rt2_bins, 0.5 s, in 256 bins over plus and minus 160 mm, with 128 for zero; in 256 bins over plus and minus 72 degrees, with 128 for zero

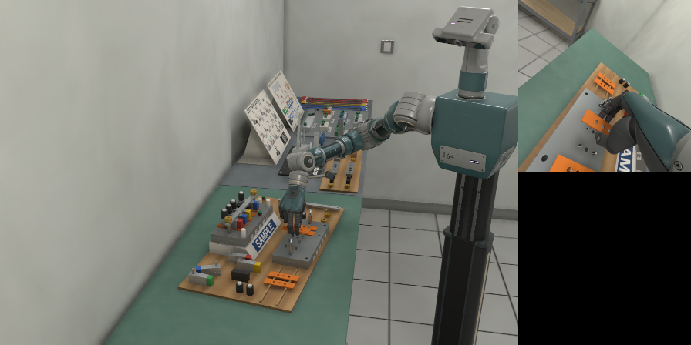R 296 -428 95, -1 1 -100, 93 36 -1, 23, tips 15 28 124, 24 66 125, 6 66 125, -10 42 58, -22 41 53. Base. Camera 1581 572 959, -69 -62 -38, -67 74 -1

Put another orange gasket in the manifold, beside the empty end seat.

0 128 128 113 128 128 128 233 128 128 128 128 128 128 128 128 128 128 128 128 128 128 128 128 128 128
